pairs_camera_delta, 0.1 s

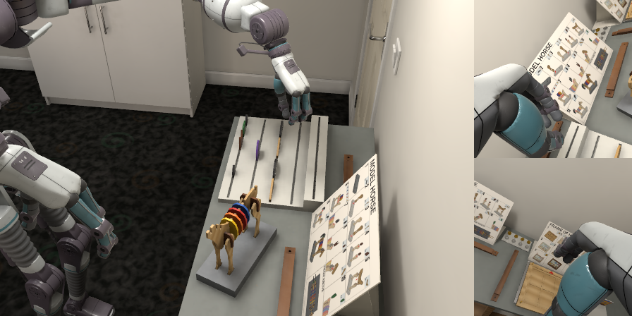R -269 115 824, 2 76 65, 95 18 -24, 119, tips 21 -14 152, 30 130 154, 6 130 155. L 152 -122 1472, 4 78 62, -62 -47 63, 15, tips 21 -40 153, 34 -76 155, 9 -76 154. Base. Camera 1152, -2 -76 -65

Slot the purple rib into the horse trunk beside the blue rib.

R: position x=+0 y=+0 z=+0 rotation rx=-0.1 ry=+0.0 rz=+0.1 thumb thumb_x=+0 thumb_y=+0 thumb_z=+0 index index_x=+0 index_y=+0 index_z=+0 | L: position x=-23 y=-30 z=+43 rotation rx=-0.2 ry=-9.5 rz=-8.2 grip=+1 thumb thumb_x=+0 thumb_y=+1 thumb_z=+1 index index_x=+1 index_y=+0 index_z=+0 middle middle_x=+0 middle_y=+0 middle_z=+0 | base forward=+0 left=+0 turn_left=+0.0
